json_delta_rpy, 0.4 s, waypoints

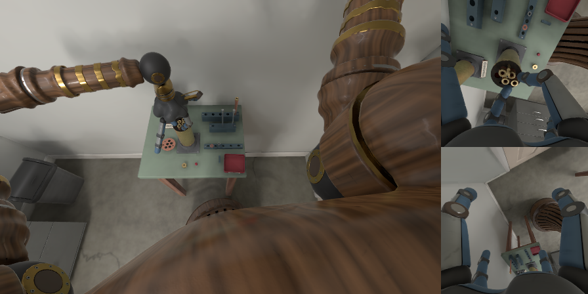R 108 -751 427, 0 0 -100, 0 100 0, 195, tips 0 -110 179, 109 0 179, 0 109 179, -109 0 179. L 523 -5 223, 0 0 -100, -75 -66 0, 25, tips 0 22 179, 146 0 158, 0 -22 179, -146 0 158. Base. Camera 93 -26 829, 39 -16 -90, -37 -93 0

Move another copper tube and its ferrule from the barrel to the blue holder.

{"right": {"position": {"x": 0.1, "y": -0.3, "z": -0.2}}, "left": {"position": {"x": 0.0, "y": 0.2, "z": -6.1}, "grip": 0.12, "thumb": {"thumb_x": 0.0, "thumb_y": -0.1, "thumb_z": 0.0}, "index": {"index_x": -0.3, "index_y": 0.0, "index_z": 0.3}, "middle": {"middle_x": 0.0, "middle_y": -0.1, "middle_z": 0.0}, "ring": {"ring_x": 0.6, "ring_y": 0.0, "ring_z": 0.2}}, "base": {"forward": 0.0, "left": -0.1, "turn_left": 0.0}}
